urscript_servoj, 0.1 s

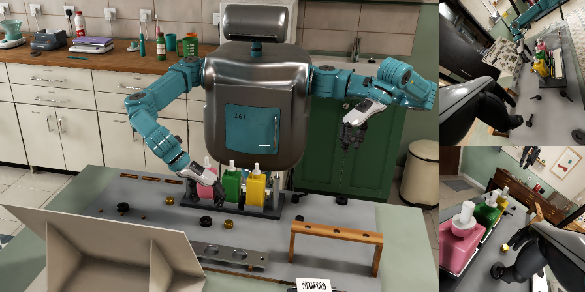R joints 92 21 -78 61 112 -71 -45, 578 -50 92, -15 5 -99, 13 99 3, 49, tips 15 16 124, 24 79 125, 6 80 125. L joints 100 76 -60 107 106 -82 -10, 465 330 254, -1 0 -100, -71 71 0, 11, tips 15 -28 124, 15 -65 126, 6 -43 74. Torso joints 243. Base. Camera 1622 247 834, -86 -21 -46, -24 97 0
servoj([1.6132, 0.3607, -1.3653, 1.0714, 1.9535, -1.2463, -0.7785]) # right
rq_move(126) # right
set_thumb([0.015, 0.016, 0.124]) # right
set_index([0.024, 0.079, 0.125]) # right
set_middle([0.006, 0.080, 0.125]) # right
servoj([1.7490, 1.3201, -1.0516, 1.8678, 1.8575, -1.4296, -0.1736]) # left
rq_move(226) # left
set_thumb([0.015, -0.028, 0.124]) # left
set_index([0.015, -0.065, 0.126]) # left
set_middle([0.006, -0.043, 0.074]) # left
set_torso([0.243])
set_base([0.000, 0.000, 0.0000])

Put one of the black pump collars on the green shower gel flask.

servoj([1.5947, 0.3692, -1.4166, 1.1053, 1.9107, -1.1760, -0.9087]) # right
rq_move(125) # right
set_thumb([0.015, 0.014, 0.124]) # right
set_index([0.024, 0.080, 0.125]) # right
set_middle([0.006, 0.080, 0.126]) # right
servoj([1.7499, 1.3200, -1.0510, 1.8665, 1.8583, -1.4306, -0.1742]) # left
rq_move(227) # left
set_thumb([0.015, -0.029, 0.124]) # left
set_middle([0.006, -0.044, 0.074]) # left
